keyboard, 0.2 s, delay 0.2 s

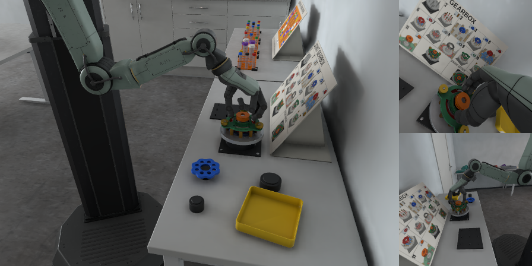R 134 483 864, 0 100 0, 98 0 -19, 55, tips 19 19 149, 30 93 150, 8 94 149, -13 48 80. Base. Camera 603, -1 54 84, 100 2 0

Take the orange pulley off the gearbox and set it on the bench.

> f1
